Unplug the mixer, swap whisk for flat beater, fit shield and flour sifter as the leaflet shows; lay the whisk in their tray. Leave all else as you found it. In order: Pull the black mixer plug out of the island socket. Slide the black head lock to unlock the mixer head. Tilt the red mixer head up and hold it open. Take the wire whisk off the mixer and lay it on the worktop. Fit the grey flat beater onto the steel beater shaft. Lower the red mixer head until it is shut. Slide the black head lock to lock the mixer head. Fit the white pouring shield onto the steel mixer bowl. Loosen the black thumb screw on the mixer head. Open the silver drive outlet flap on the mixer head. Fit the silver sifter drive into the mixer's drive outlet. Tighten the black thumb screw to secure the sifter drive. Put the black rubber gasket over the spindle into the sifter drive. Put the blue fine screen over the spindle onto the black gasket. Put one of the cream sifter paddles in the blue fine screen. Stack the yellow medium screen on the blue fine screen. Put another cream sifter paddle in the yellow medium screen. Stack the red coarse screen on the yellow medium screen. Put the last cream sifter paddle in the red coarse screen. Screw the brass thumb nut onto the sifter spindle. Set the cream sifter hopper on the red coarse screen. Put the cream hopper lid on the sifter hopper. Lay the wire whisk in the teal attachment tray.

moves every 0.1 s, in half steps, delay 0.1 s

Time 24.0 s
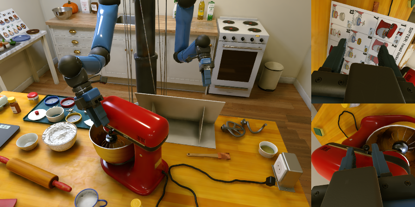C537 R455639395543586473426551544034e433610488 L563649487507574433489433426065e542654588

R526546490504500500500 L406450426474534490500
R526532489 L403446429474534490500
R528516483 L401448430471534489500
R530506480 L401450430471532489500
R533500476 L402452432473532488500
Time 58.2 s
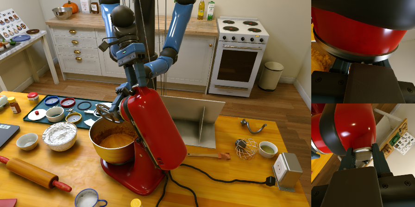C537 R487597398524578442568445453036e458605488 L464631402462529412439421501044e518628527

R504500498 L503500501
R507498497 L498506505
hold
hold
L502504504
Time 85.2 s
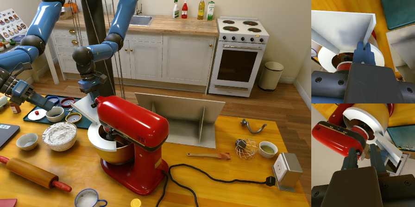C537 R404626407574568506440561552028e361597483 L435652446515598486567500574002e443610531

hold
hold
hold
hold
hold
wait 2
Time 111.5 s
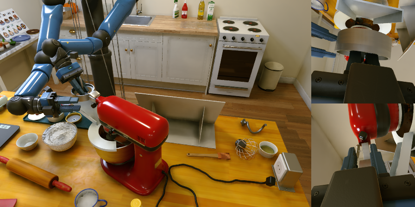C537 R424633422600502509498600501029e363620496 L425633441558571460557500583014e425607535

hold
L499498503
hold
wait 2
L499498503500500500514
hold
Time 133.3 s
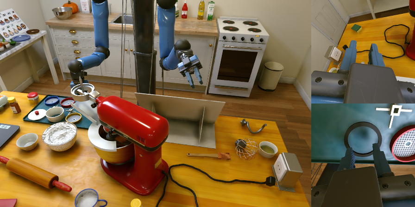C537 R387700520500600500400500493038e408653597 L544622444521534408416554500028e518652559

R501542497
R501540497
R500528500
R500514500
hold
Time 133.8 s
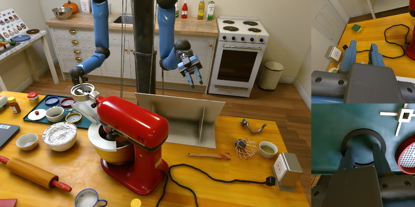C537 R388710520500600500400500493038e408653597 L544622444521534408416554500028e518652558

hold
hold
R500500500500500500513
hold
hold
hold
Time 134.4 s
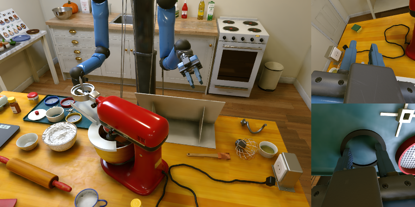C537 R388710520500600500400500493048e408653597 L544622444521534408416554500028e518652559

R499486503
R501466502
R502434490497502497500
R507404471488502492500
R513386450480502489500
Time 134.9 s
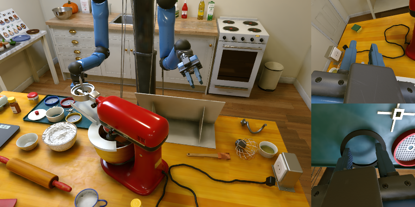C537 R388696517502600495400502494048e407653595 L544622444521534408416554500028e518652559

R518386431475502489500
R520388417474502490500
R521390410475500489500
R523394409477500488500
R523396409478500490500
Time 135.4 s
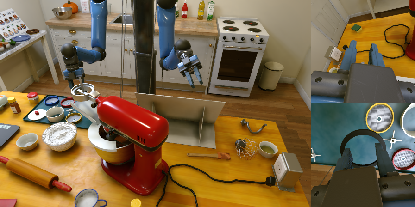C537 R394666495512595473401511494048e403648579 L544622444521534408416554500028e518652559

R523396409480500489500
R526394410484498488500
R526394412486498489500
R525394412487498490500
R527396414490498491500
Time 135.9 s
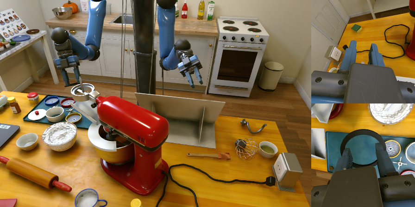C537 R401637470522589460402520490048e400635555 L544622444521534408416554500028e518652559

R530396415494498492500
R534400415499498494500
R538404413505498496500
R542422422512498501500
R546446440521498508500
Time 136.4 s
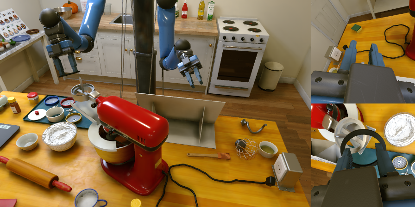C537 R411611447527589463404524489048e403608532 L544622444521534408416554500028e518652559

R545464454526500515500
R540480471530500519500
R533500496532498523500
R526514510534498527500
R519534513528500525500
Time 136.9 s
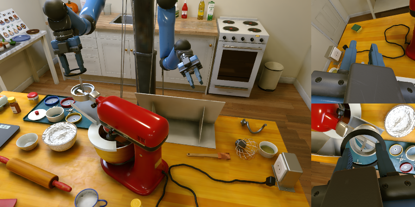C537 R422608441509599491401508493048e414579521 L544622444521534408416554500028e518652559

R508556514519500518500
R502570510509500511500
R499566503
R498554501500500500500
R498536501
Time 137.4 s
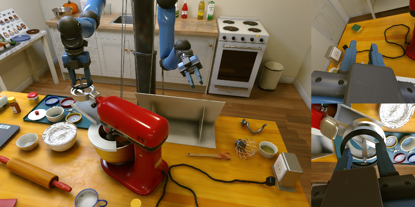C537 R423624443500600500400500493048e418580522 L544622444521534408416554501028e518652559

R498518501
hold
hold
hold
hold
R500504500
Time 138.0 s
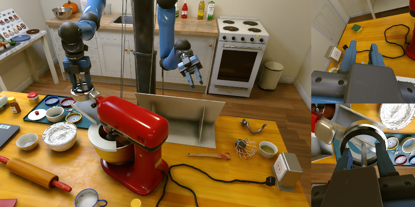C537 R423626443500600500400500493048e417582522 L544622444521534408416554500028e518652559

R499506498
R499508498
R500510500
R501512502
R500512500
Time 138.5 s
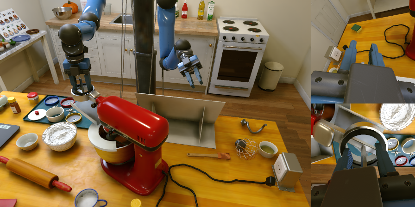C537 R423629443500600500400500493048e417582522 L544622444521534408416554500028e518652559

R500510500
R500506500
hold
hold
R500500500500500500494
hold
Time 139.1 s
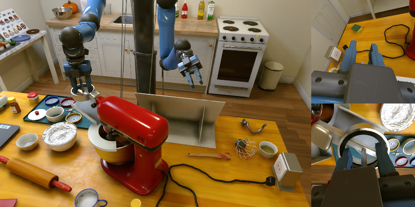C537 R423631443500600500400500493048e417582522 L544622444521534408416554500028e518652559

hold
hold
hold
hold
R499488503
R501468502
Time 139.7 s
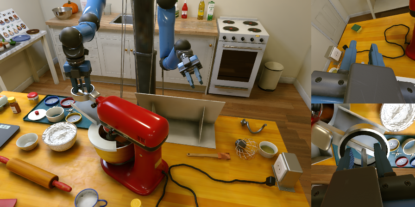C537 R423630443500600500400500493042e417582522 L544622444521534408416554500028e518652559

R500450500
R500438500
R498428501499500498500
R497422497497500497500
R474440492489500496500
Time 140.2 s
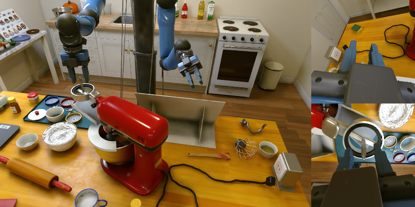C537 R422615443501600499400501493042e417574521 L544622444521534408416554500028e518652559

R437476486479502496500
R408510490473504494500
R397538504474502496500
R395562525480502500500
R406576544486502504500
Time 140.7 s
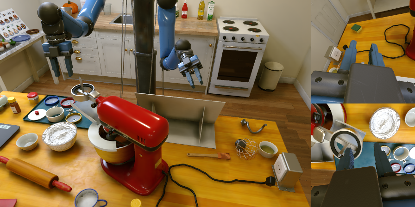C537 R402614441504598479400503494042e404596526 L544622444521534408416554501028e518652558

R418580556491502504500
R426580566495500504500
R429580571498500505500
R431580577500500504500
R434578582502498504500
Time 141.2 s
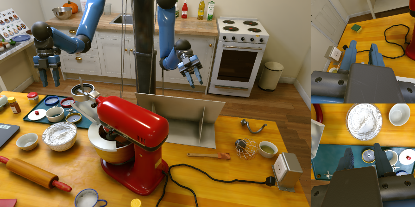C537 R380636458500596473400499495042e395622543 L544622444521534408416554501028e518652558

R435576586505498502500
R436576587507500501500
R439572590508500503500
R440570592508500503500
R438568593509500500500
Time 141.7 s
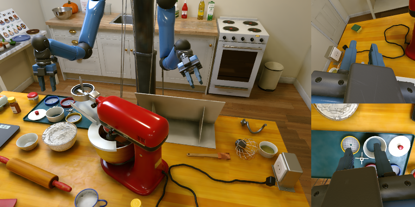C537 R362657482498597477400497494042e390638563 L544622444521534408416554501028e518652558

R439568595511502500500
R440568597513502501500
R440568597513502501500
R442570596513502499500
R446572594514502498500
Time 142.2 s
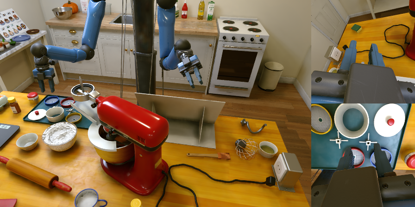C537 R345676508499599487400498495042e388645579 L544622444521534408416554501028e518652559

R451578592515500500500
R459582584515498500500
R472570560513498499500
R483550531506498499500
R495526513503498501500
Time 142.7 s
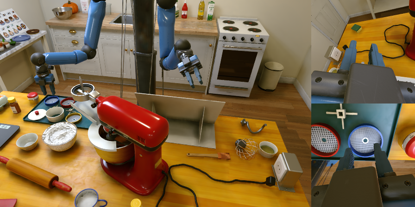C537 R334696528500600499400500494042e388648586 L544622445521534408416554500028e518652559

R500508504
hold
hold
R500516496
R499534494
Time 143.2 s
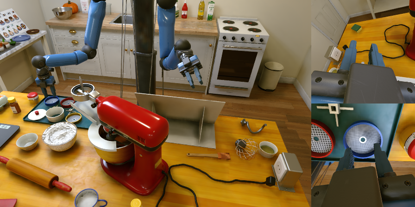C537 R333699529500600500400500493042e388648587 L544622444521534408416554500028e518652559

R500542496
R501540497
R500528500
R500512500500500500500
R500504500
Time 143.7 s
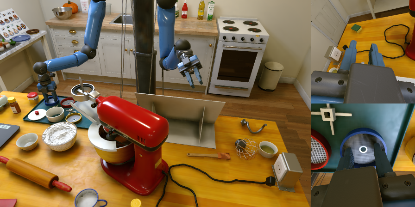C537 R333708528500600500400500493042e388648586 L544622444521534408416554501028e518652558

hold
hold
R500498500500500500519
hold
hold
R501500502
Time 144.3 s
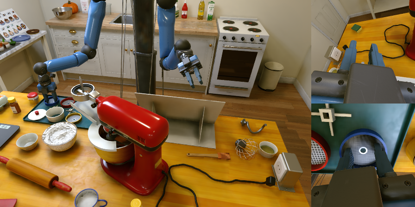C537 R333708528500600500400500493057e388648586 L544622444521534408416554500028e518652559

R501496502
R500480500
R500456496
R510428478497502499500
R520410456497502497500
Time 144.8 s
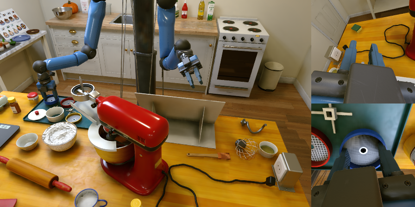C537 R333702527500600500400500494058e388647585 L544622444521534408416554500028e518652559

R528410431494500496500
R537418411490500498500
R545426404490498498500
R548430402491496500500
R551432403491498500500
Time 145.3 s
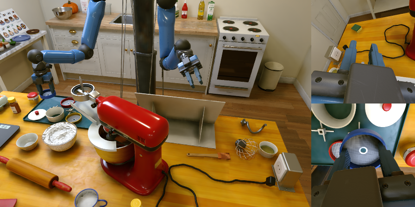C537 R343679506502600492400501493058e386642572 L544622444521534408416554500028e518652559

R552434405490498498500
R553432407492498497500
R553432407493498499500
R555432408495498498500
R556430409497498497500
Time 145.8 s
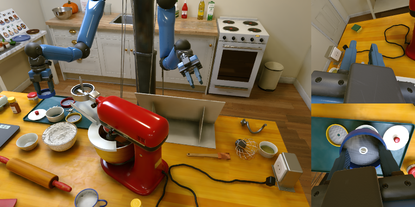C537 R358661480503599486400502491058e387630554 L544622444521534408416554500028e518652559

R557426411497498497500
R557424416497500497500
R559420421498500496500
R562418427500500496500
R565416434503500497500
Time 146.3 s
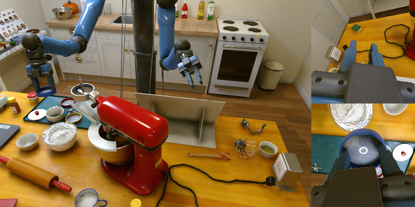C537 R375640457506599484401505490058e391610535 L544622444521534408416554500028e518652559

R569414439503498497500
R576412449505498496500
R582414459505500498500
R590420471508500499500
R598428480509498500500
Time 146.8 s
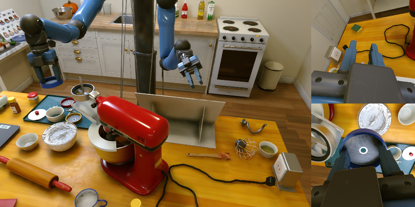C537 R396617443509599490401508490058e401583523 L544622444521534408416554500028e518652559

R609444493511500504500
R611466503512502508500
R582494507509504511500
R547514508506504513500
R518514505
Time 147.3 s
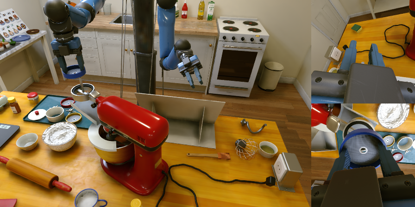C537 R421608442502600499400502492058e417570520 L545622444521534408416554500028e518652559

R503504503
hold
hold
hold
R502506499
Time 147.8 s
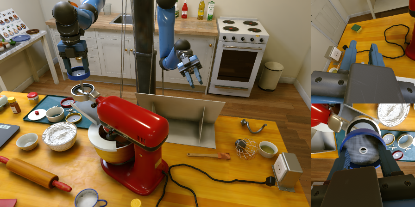C537 R422610443500600500400500493058e417571520 L544622444521534408416554501028e518652558

R502514499
R500520500
R498524501
R498518501
R500512500
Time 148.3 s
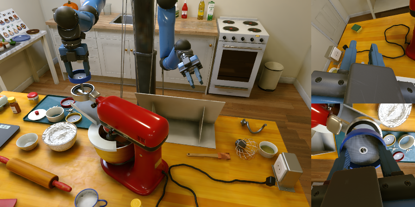C537 R423614443500600500400500493058e417574521 L544622444521534408416554500028e518652559

hold
hold
hold
hold
R498514501
